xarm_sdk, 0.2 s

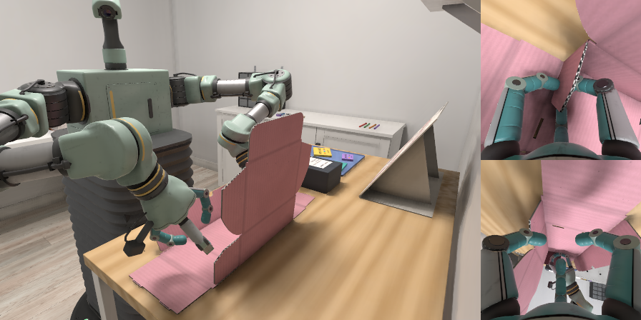R 535 -164 78, 12 52 -85, -94 33 6, 49, tips 0 -32 133, 28 16 133, -28 16 133. L 545 112 14, 62 2 -78, 67 -53 52, 0, tips 0 8 132, 12 -4 133, -4 -1 133. Base. Camera 879 -479 396, -58 74 -33, 79 62 1
right.set_servo_cartesian([535.2, -163.6, 78.0, 175.7, 31.8, -111.6])
right.set_gripper_position(293)
right.move_thumb(0.0, -32.3, 133.2)
right.move_index(28.0, 16.4, 133.1)
right.move_middle(-28.3, 16.3, 133.1)
left.set_servo_cartesian([545.2, 111.9, 14.0, 146.7, -20.1, 64.3])
left.set_gripper_position(3)
left.move_thumb(0.0, 8.0, 132.4)
left.move_index(11.8, -3.7, 132.7)
left.move_middle(-4.3, -0.7, 132.8)
base.move(0.0, 0.0, 0.0)

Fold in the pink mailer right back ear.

right.set_servo_cartesian([571.7, -188.3, 59.8, 161.5, 45.1, -127.1])
right.set_gripper_position(289)
right.move_thumb(0.0, -32.6, 133.7)
right.move_index(28.1, 16.5, 133.1)
right.move_middle(-28.1, 16.1, 132.9)
left.set_servo_cartesian([546.9, 113.9, 3.7, 146.7, -21.2, 64.5])
left.set_gripper_position(0)
left.move_thumb(0.0, -2.3, 125.4)
left.move_index(-1.3, 0.4, 123.7)
left.move_middle(9.8, 4.9, 120.5)
base.move(-0.1, 0.1, 0.0)
